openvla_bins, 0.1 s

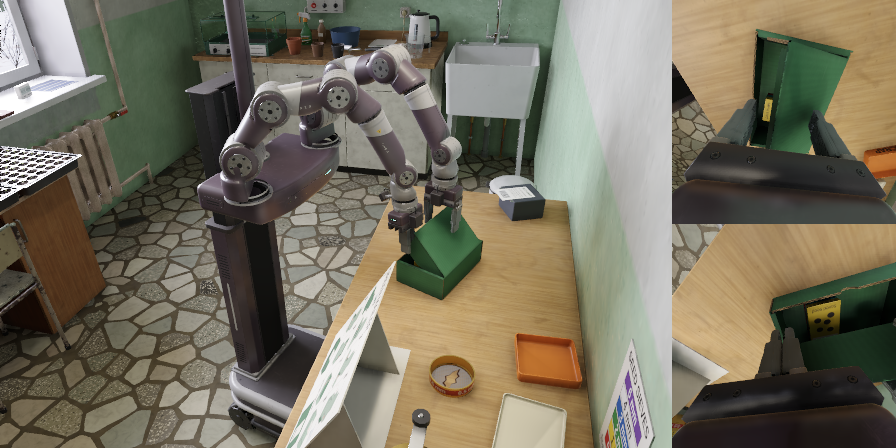R 200 65 1455, 12 88 46, 70 -40 59, 6. L 303 -4 1501, 5 85 53, 77 30 -56, 74. Base. Camera 947, -5 -85 -52

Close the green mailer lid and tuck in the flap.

128 128 128 128 128 128 0 128 128 128 128 128 128 175 128 128 128
